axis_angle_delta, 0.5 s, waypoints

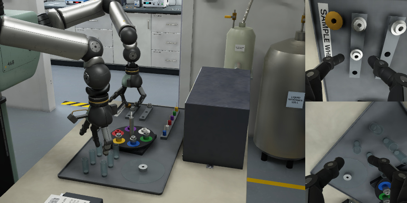R 586 -227 121, -1 0 -100, -78 62 1, 40, tips 0 -30 145, 23 101 131, 0 28 147, -23 101 131. L 492 278 53, 0 0 -100, 100 5 0, 40, tips 0 30 145, 23 -101 131, 0 -28 147, -23 -102 129. Base. Camera 1036 -1080 670, -29 88 -38, 95 31 0

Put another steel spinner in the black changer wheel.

right position: 0.0 0.0 0.0; gripper: 4.0; thumb: 0.0 0.0 0.0; index: 0.0 0.2 -0.2; middle: 0.0 0.0 0.0; ring: 0.0 0.2 -0.2
left position: 0.0 -0.2 0.0; rotation: 0.86 -0.18 0.47 0.1; gripper: 4.0; thumb: 0.0 0.0 0.0; index: 0.0 -0.2 -0.2; middle: 0.0 0.0 0.0; ring: 0.0 0.0 0.0
base: 0.0 0.0 0.0
